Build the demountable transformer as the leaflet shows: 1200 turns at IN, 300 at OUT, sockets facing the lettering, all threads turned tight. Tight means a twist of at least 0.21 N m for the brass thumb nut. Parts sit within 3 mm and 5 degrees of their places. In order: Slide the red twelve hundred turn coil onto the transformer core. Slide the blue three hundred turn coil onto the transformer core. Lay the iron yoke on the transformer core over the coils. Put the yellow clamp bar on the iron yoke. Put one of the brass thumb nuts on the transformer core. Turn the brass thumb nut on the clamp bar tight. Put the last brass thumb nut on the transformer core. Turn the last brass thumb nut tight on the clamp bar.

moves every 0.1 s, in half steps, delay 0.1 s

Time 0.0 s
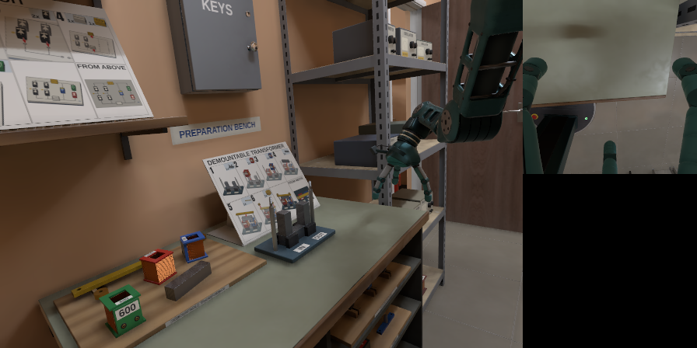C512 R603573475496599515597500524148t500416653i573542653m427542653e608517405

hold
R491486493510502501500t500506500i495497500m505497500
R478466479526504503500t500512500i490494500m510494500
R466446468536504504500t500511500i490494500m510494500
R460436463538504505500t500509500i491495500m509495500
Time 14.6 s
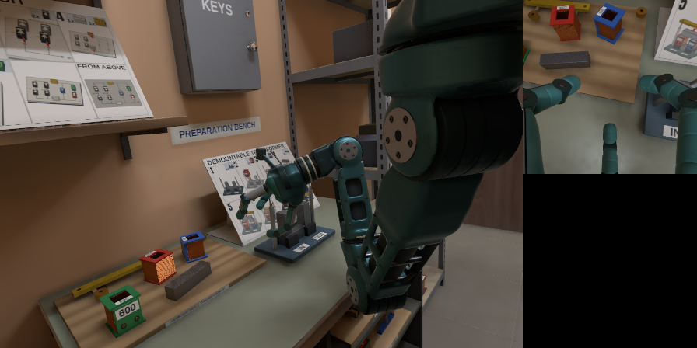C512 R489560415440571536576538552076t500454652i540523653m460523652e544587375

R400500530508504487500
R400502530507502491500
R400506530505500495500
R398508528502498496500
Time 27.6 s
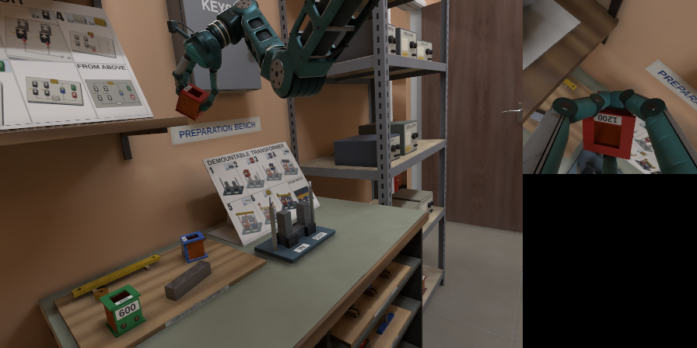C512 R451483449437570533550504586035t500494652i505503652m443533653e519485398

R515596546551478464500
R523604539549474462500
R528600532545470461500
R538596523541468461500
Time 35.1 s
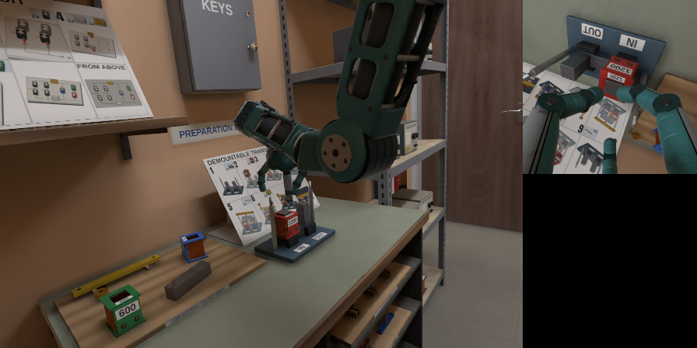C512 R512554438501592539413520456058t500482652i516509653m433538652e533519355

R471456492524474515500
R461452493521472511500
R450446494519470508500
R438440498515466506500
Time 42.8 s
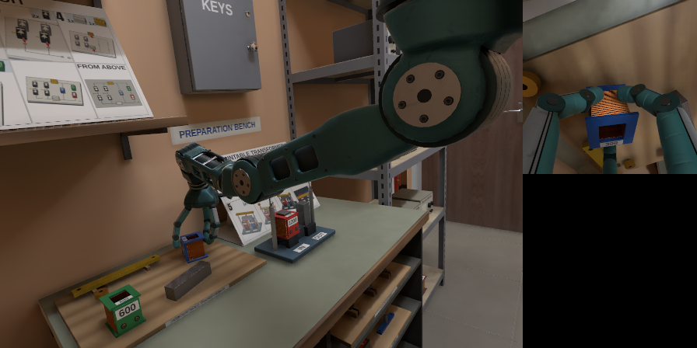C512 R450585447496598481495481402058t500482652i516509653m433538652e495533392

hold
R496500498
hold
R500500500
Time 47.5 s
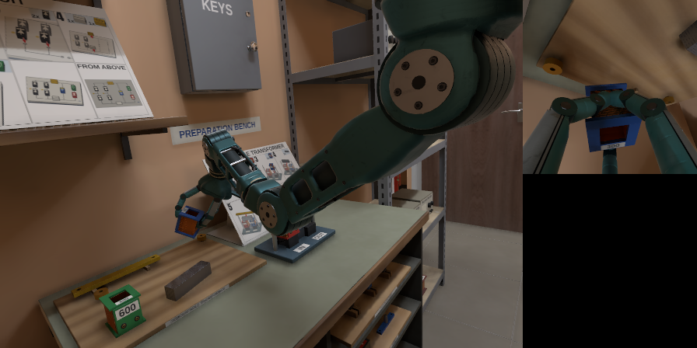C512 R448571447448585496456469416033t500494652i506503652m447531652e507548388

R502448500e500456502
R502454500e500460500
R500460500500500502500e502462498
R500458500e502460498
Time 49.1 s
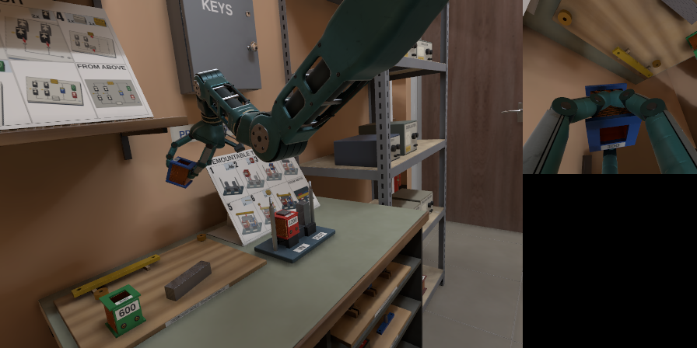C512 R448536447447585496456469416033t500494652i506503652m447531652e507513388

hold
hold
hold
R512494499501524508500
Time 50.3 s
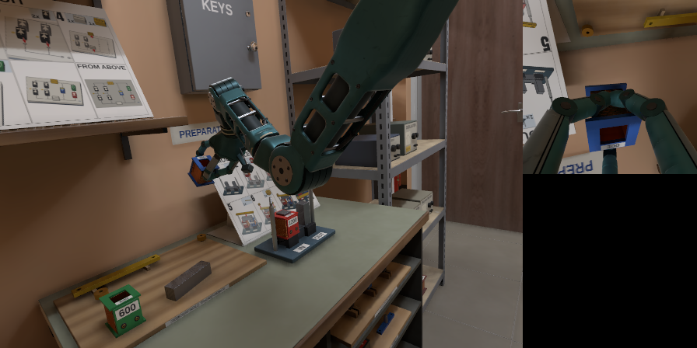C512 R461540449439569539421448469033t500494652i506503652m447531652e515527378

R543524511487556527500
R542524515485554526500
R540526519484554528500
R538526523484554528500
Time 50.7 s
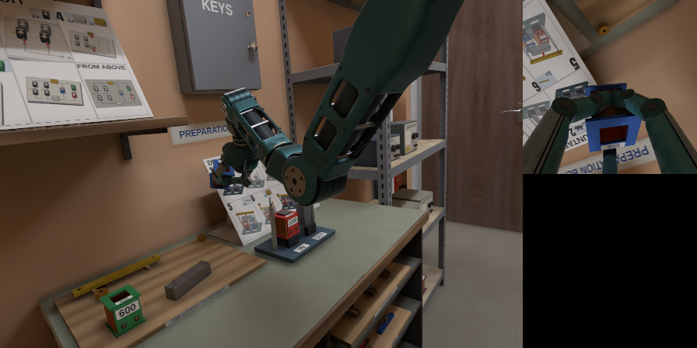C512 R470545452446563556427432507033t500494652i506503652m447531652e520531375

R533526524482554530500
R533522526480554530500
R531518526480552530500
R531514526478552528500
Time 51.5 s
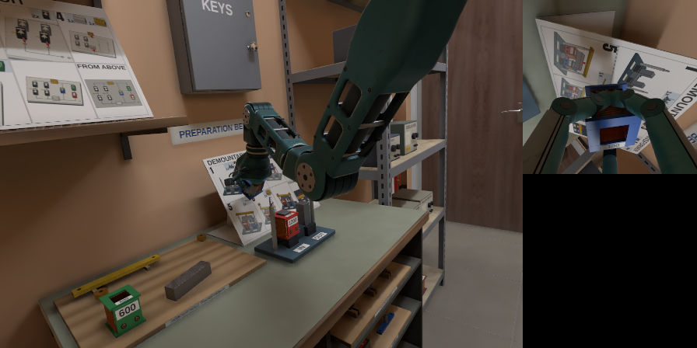C512 R484554463471564571490424564033t500494652i505503652m447531652e526531379

R533496514477554525500
R533494510477554523500
R533492510477554521500
R533492508475554519500
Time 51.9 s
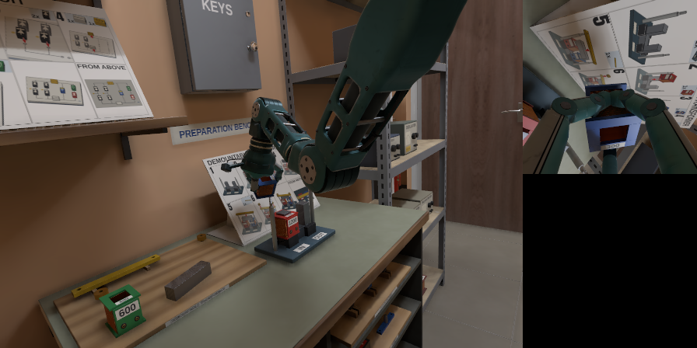C512 R492553466487572568531438572033t500494652i505503652m447531652e528529383

R535490506474554517500
R536490504472556513500
R538490503471556510500
R540492501469554508500
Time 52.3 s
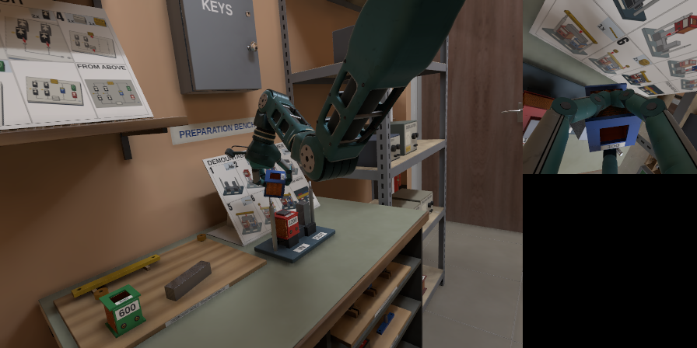C512 R499552466503584555565457562033t500494652i505503652m447531652e529525389

R544496501467552504500
R550504502464550502500
R556510503460548499500
R560518505460540497500
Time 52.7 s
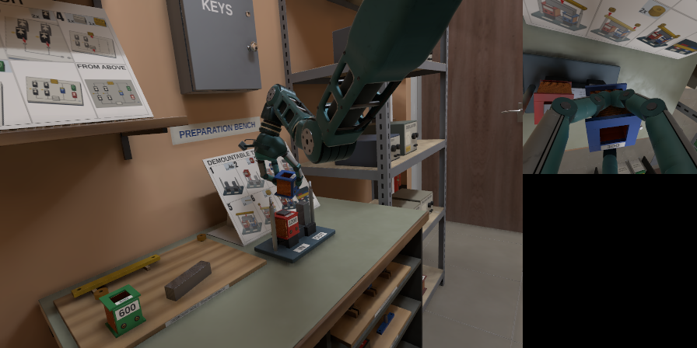C512 R510553466516595528587473542033t500494652i505503652m447531652e532518396

R556522505466532496500
R536524500480518496500
R512522497
R498512498
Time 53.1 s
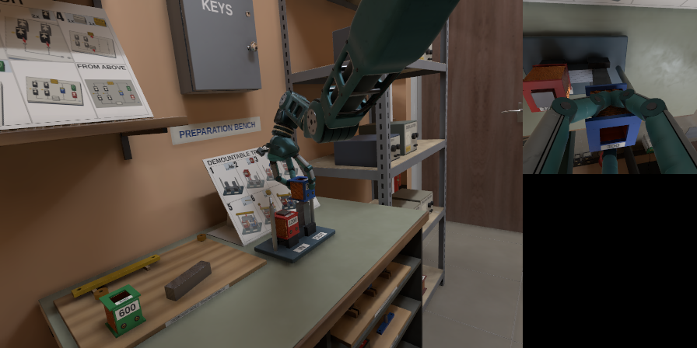C512 R519558466521598505593479529033t500494652i506503652m447531652e536509404

R498502498500500500500
hold
R500498500
hold
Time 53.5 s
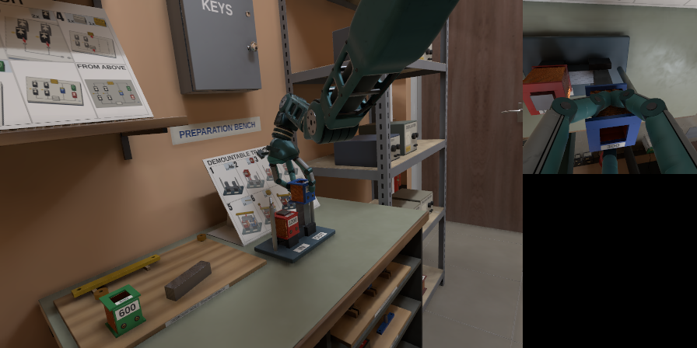C512 R519560466521598505593479529033t500494652i506503652m447531652e536509404

hold
hold
hold
hold
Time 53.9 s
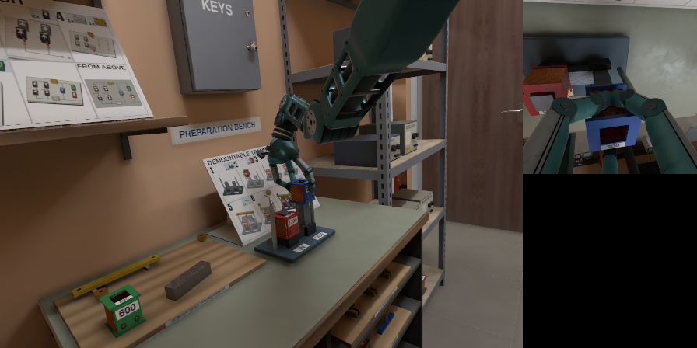C512 R519560466521598505593479529033t500494652i506503652m447531652e536509404

R500496498
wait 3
R498502500498500500500
R498506500
R500506498
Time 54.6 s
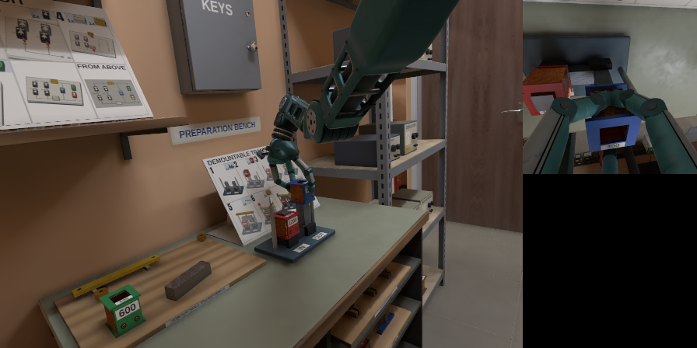C512 R519560466520598504593479529033t500494652i506503652m447531652e536509404

R500506498
R500506498
R500506500
hold
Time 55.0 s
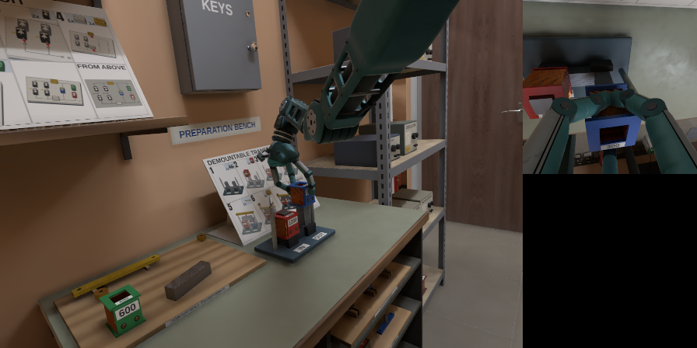C512 R519562466520598504593479529033t500494652i506503652m447531652e536509404

R500500500
hold
hold
R500512498500500498500
R500526498
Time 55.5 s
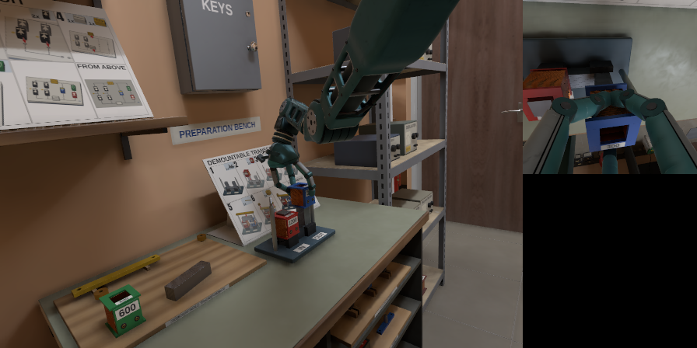C512 R519563466520598504593479529033t500494652i506503652m447531652e536509404

R498534498
R500532500
R500532500
R500532498
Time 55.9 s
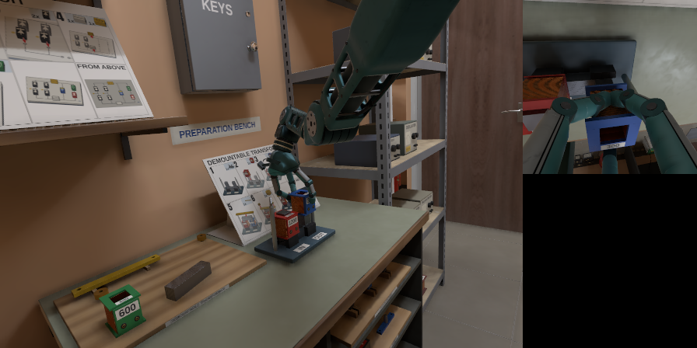C512 R519569466521598504593479529033t500494652i506503652m447531652e536510403

R500530498
R500528498500498498500
R500518500
R500508500500500500500
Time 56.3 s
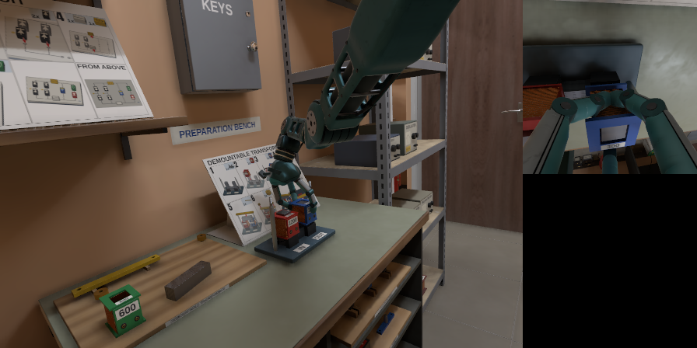C512 R519576466522598504593478529033t500494652i506503652m447531652e536510404

R500502500
hold
hold
R500500500t500507494i487492489m510494501
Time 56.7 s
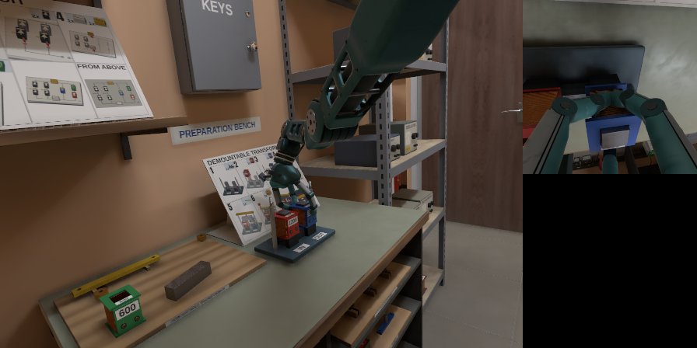C512 R519578466521598505593478529033t500494652i506503652m447531652e536509404

Rt500489500i507504500m491505500
Rm490506499
Rt500488502i507504500m488507498
Ri508505501m492505499
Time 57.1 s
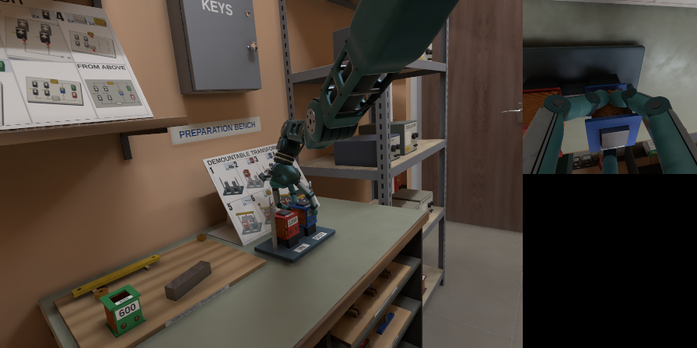C512 R519578466522598504593478529044t500487651i509505651m441534653e535509404

Ri507504501
Ri505503501m499501501
hold
hold
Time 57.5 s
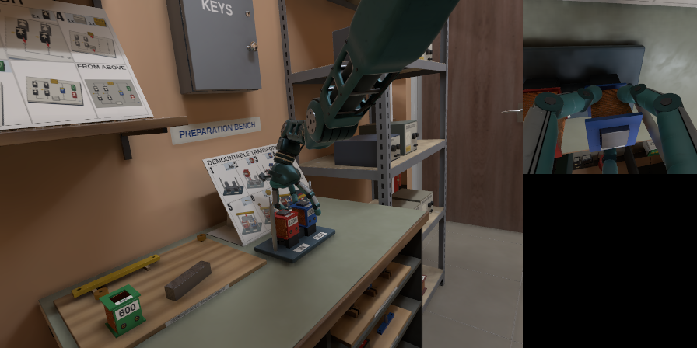C512 R519578466522598504593478529061t500480653i517510652m433539652e536509404

hold
hold
hold
R500502500
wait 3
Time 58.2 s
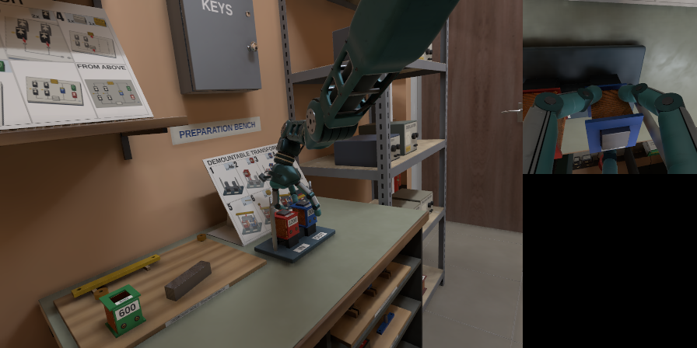C512 R519578466522598504593478529061t500480653i518510653m433538652e535509404

R496486503
R491474507
R493462507
R498460502
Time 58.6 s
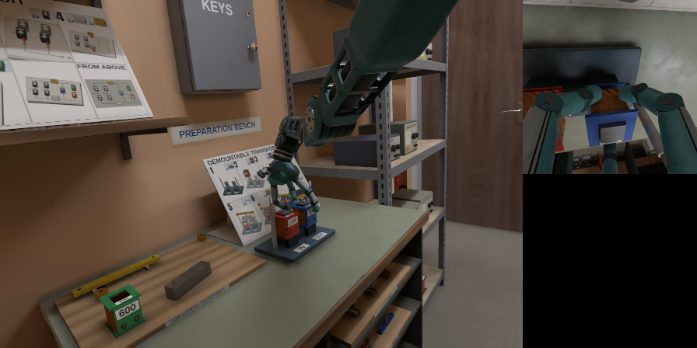C512 R518574467521598504593478529061t500480653i518510653m433538652e535508405

R500458500
R500460498
R500474498
hold
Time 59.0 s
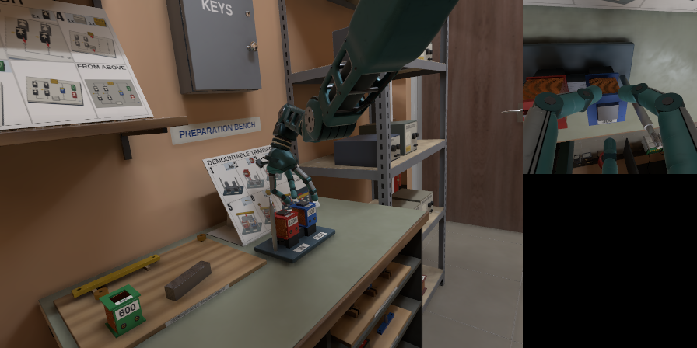C512 R518566467521598505593478529061t500480653i518510653m433538652e535508405

hold
hold
R492490499513494508500t500489500i509505500m503498500
R483480494524490517500m507496500
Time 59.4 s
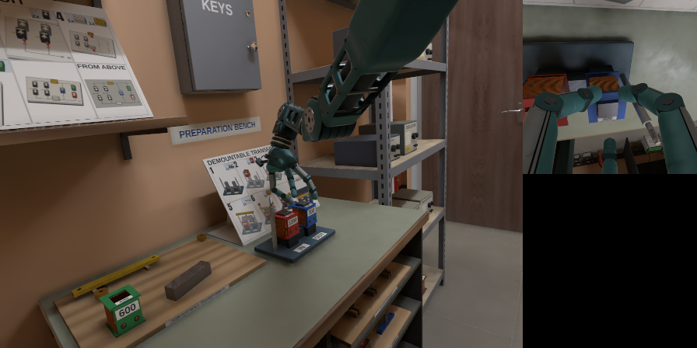C512 R518565467521598505593478530062t500480653i518510653m433538652e535508405

R477476487530488520500m511494500
R476476485530488520500m510494500
R468482484530486520500m511494500
R459488487530486520500m511494500
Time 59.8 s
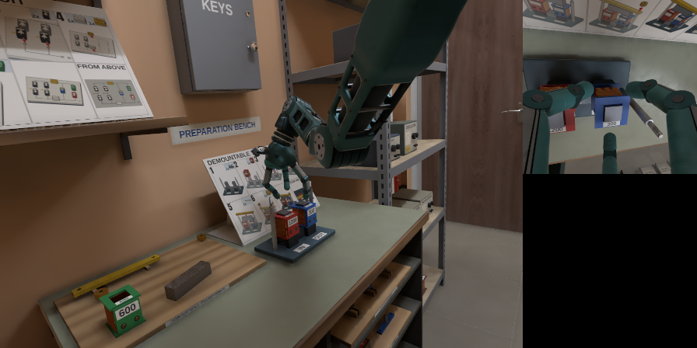C512 R512560465506596528593484534067t500469653i526515653m444532652e537521395

R447492487530486522500m511494500
R439494485528484522500m511494500
R426498481526482519500m511494500
R412502477524482519500m510494500
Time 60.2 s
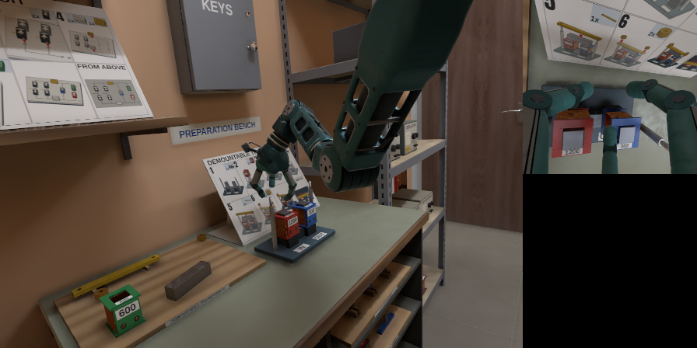C512 R500558463488587547590490541057t500469653i526515653m457525652e537530385

R403508470520482517500m510494500
R404512458516484514500m510494500
R413518441511486509500t500501499i498499499m501499499
R426526427507488505500t500505499i494496498m504498499
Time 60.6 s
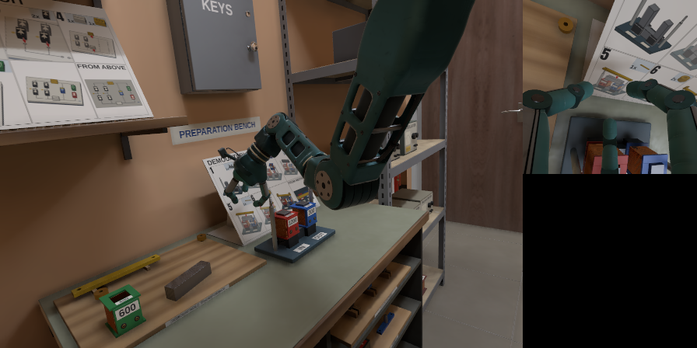C512 R480560456473578556586493551048t500469653i526515653m469518652e534535376

R436528416504492499500t500499500i501500500m504498500
R442530410501496494500
R445530409501500488500
R445530409500504482500t500499500
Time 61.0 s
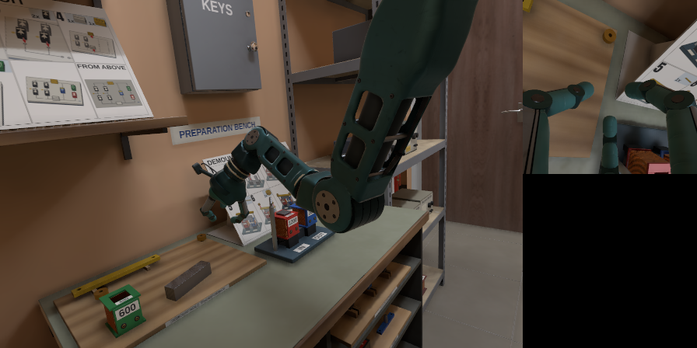C512 R466566439472578557583489555045t500469652i526515652m472516652e531540365

R442528410501510476500
R440528416501514472500
R445526425500516468500
R451522436500518468500
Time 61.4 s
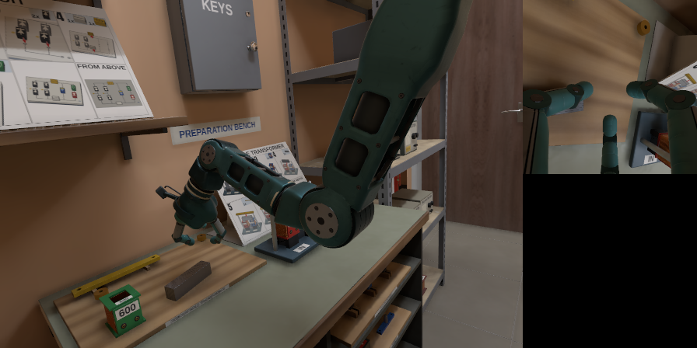C512 R454572421492580559584474548045t500469652i527515652m473516652e524541356

R458522450500518468500
R460522461500518468500
R466520468498518468500
R473516473498518469500
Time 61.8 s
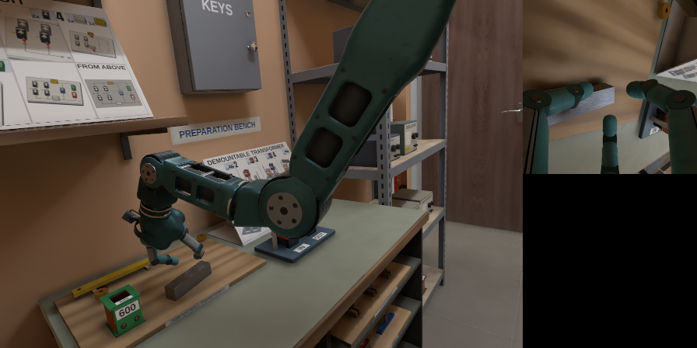C512 R446577411519579558581453537045t500469652i527515652m473516652e509535355

R486510484500510480500
R495502493
R502500498500500500500
hold
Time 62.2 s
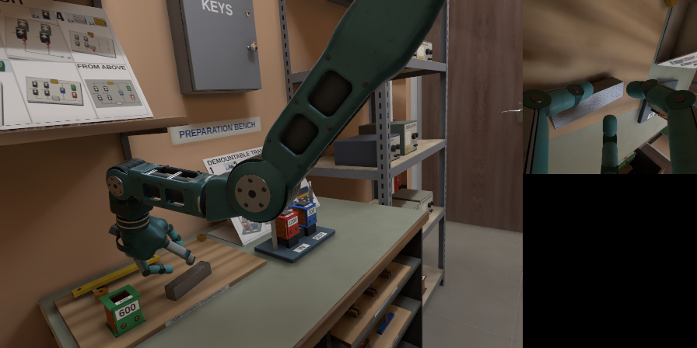C512 R443579408533576556576444532045t500469652i527515652m473516652e498528355

Rt500510500i492495500m490506500
Rt500510502i493496502m489507501
Rt500511501i493496501m489507500
Rt500510500i492495500m492505500
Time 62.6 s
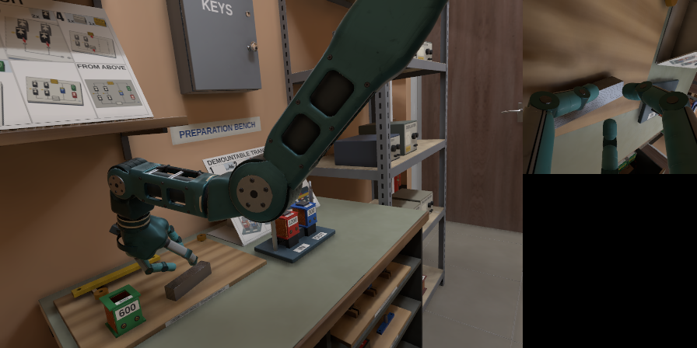C512 R443579408532576556577444532042t500477653i521512654m465520653e499528355

Ri492495499
hold
hold
hold
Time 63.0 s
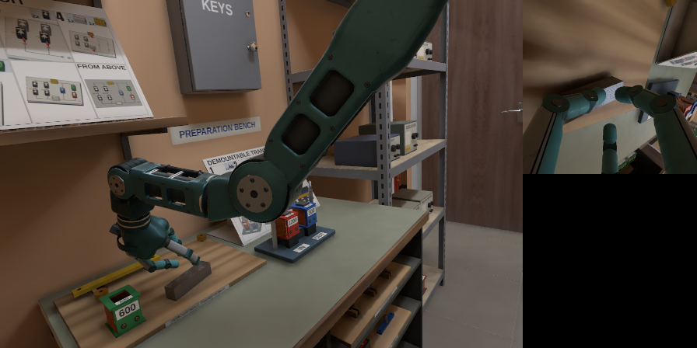C512 R443579408532576556577444532034t500486653i513508653m459524653e499528355

hold
hold
R502522502
R502544502
R502550502
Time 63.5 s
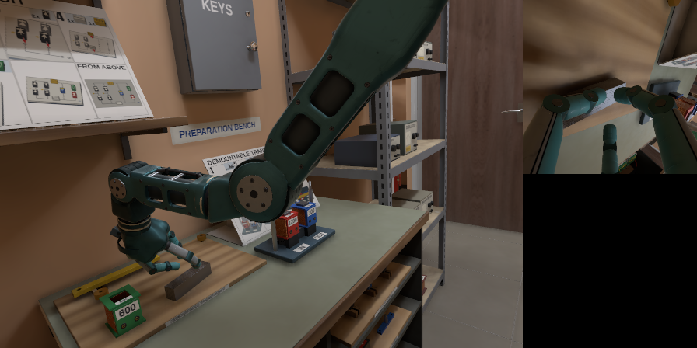C512 R444582408532576556577444532034t500486653i513507653m459524653e499528355

R500540500
R502528498
R502518498
R502510498
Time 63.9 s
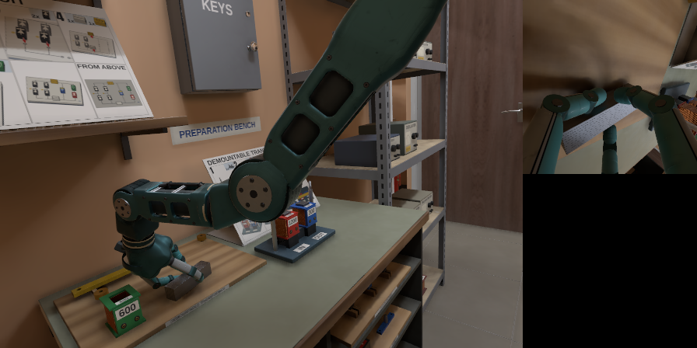C512 R444589408533576556577444532034t500486653i513507653m459524653e499528355

hold
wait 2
Rt500506500i495497500m504497500
hold
Rt500506500i495497500
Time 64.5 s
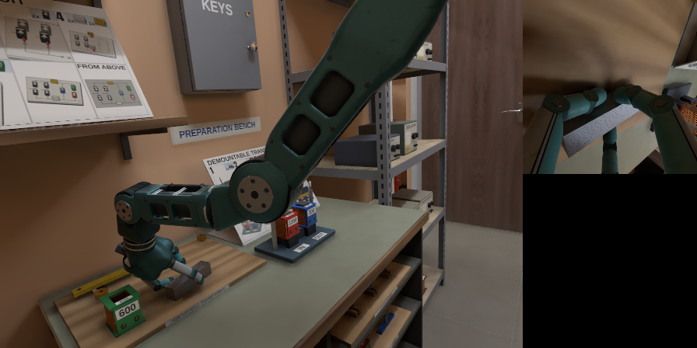C512 R444590408532576556577444532033t500487653i512507653m459524653e499529355

Rt500500499i494497499m504497500
Rm505497500
hold
Ri496498499m505497500
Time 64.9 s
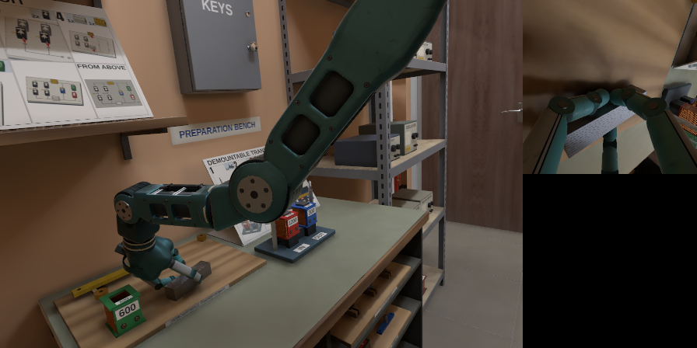C512 R444590408532576556577444532023t500490653i508504654m464521653e499528355

Rt500504498i493496496m506497499
Rt500514493i481489487m518490494
Rt500522487i471483476m529483487
Rt500522485i468482471m533481483
Rt500522485i469482472
Rt500521486i469482473
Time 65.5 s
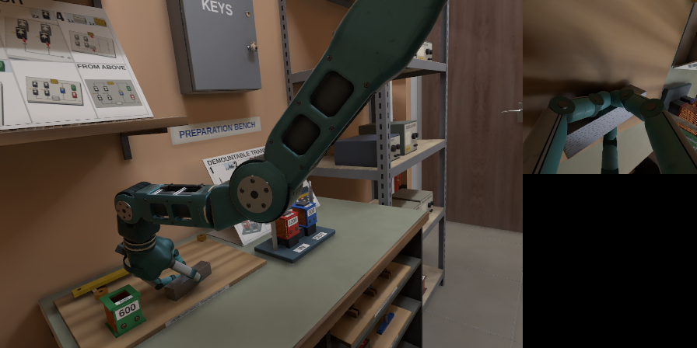C512 R444590408532576556577444532016t500494650i505503653m468519652e499528355

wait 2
R500492498
R500482498
R500462500
R498448502
R498460500
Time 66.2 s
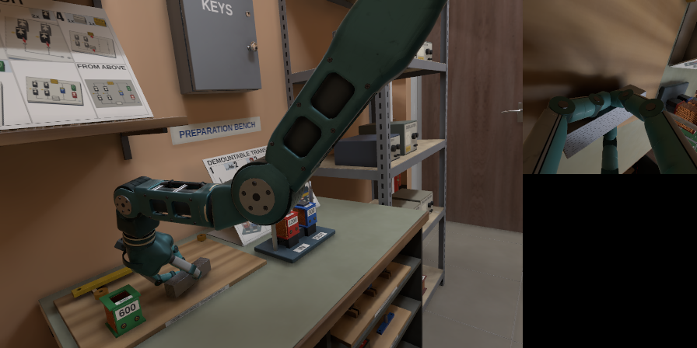C512 R444586408532576556577444532016t500494650i505503652m467519652e500529355

R500478498
hold
hold
R509486511499492512500
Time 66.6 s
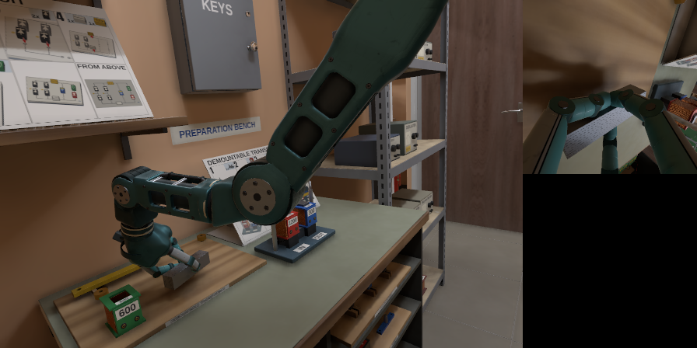C512 R444583408532576556577444532016t500494650i505503653m467519652e500529355

R523474525499484526500
R538468535498480530500
R542466539500480530500
R543464548500480530500
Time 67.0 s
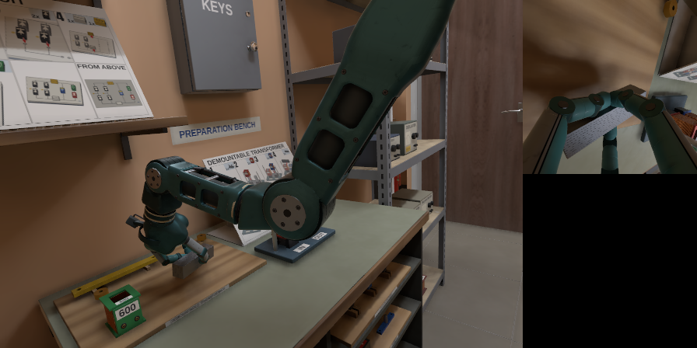C512 R449579413512581558581459541016t500494650i505503653m467519652e510536355

R546462556500480530500
R550458567501482528500
R553454575501484526500
R555452581501486524500
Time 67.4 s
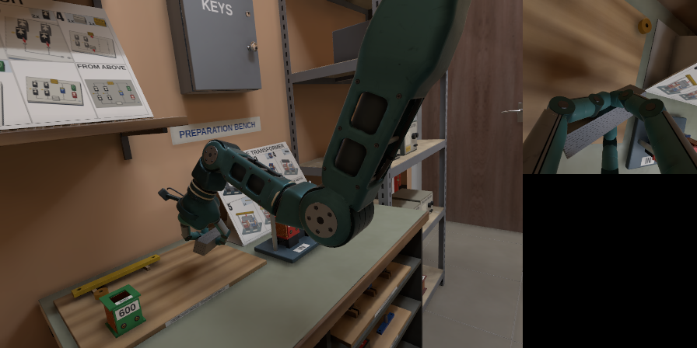C512 R458572426486580558582477552016t500494650i505503653m467519652e524541357

R554452583502490518500
R552452583503494512500
R550454583503498506500
R555458581504504502500
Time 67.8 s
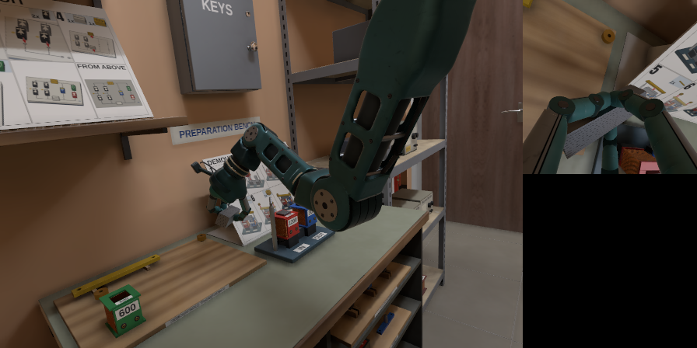C512 R469562444471577558581487558016t500494650i505503652m467519652e530540365

R561462576502508498500
R575468562503512492500
R587474545501516488500
R594482526500522482500
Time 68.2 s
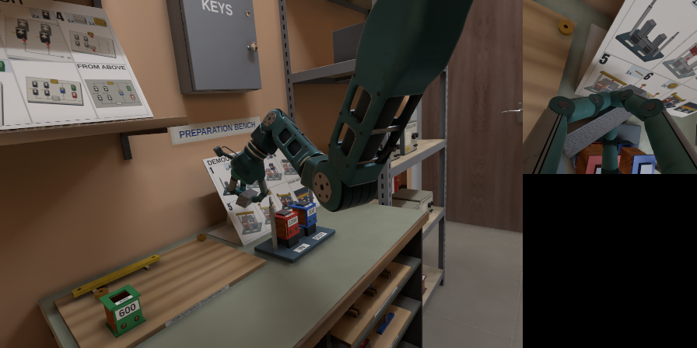C512 R483556458477576561584484552016t500494650i505503653m467519652e533536375

R591488513499526478500
R578494502497528475500
R561498495495528473500
R546502489495528473500
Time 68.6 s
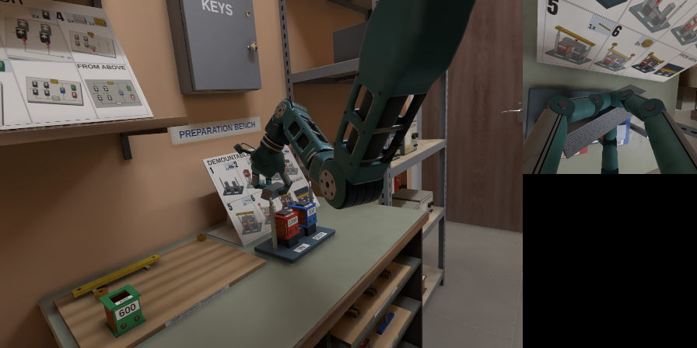C512 R502555461500579561588472537016t500494650i505503653m467519652e536535377

R534502484493526473500
R526508481493526473500
R520510484493526473500
R516516486493526473500
